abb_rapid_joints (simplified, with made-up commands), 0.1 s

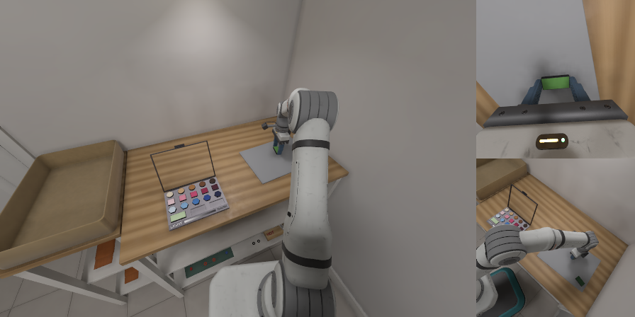R joints 12 43 79 1 58 -108, 679 -133 824, 1 1 -100, 100 9 1, 56. Torso joints 372. Base. Camera 6 142 1408, 72 -7 -69, -9 -100 0
MoveAbsJ [12.3,42.6,79.4,0.7,57.8,-107.6], v10, fine, tool0;
g_MoveTo 55.7;
Set_torso [371.8];
Set_base [0.0,0.0,0.0];

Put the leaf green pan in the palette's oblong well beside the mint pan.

MoveAbsJ [12.3,42.3,79.2,0.7,58.3,-107.6], v20, fine, tool0;
g_MoveTo 52.1;
Set_base [0.0,0.1,0.0];
